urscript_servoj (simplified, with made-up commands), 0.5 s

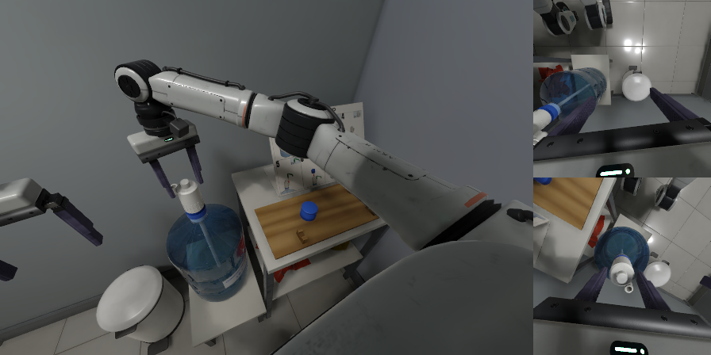R joints 91 3 -77 55 84 -102 38, 561 -24 172, 0 0 -100, -23 97 0, 69. L joints 95 45 -87 91 94 -96 46, 504 248 155, 0 0 -100, 0 100 0, 128. Torso joints 285. Base. Head -30 41. Camera 143 -42 512, 65 -37 -66, -50 -87 0
right: servoj([1.5969, 0.0593, -1.3398, 0.9543, 1.4591, -1.7766, 0.6561])
right: rq_move(117)
left: servoj([1.6585, 0.7906, -1.5244, 1.5808, 1.6344, -1.6782, 0.7966])
left: rq_move(0)
set_torso([0.285])
set_base([0.000, 0.000, 0.0000])
set_head([-0.5211, 0.7205])

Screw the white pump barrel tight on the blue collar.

right: servoj([1.6076, 0.0582, -1.3622, 0.9477, 1.4789, -1.7670, -0.4076])
set_base([0.000, 0.000, -0.0003])
set_head([-0.5201, 0.7209])
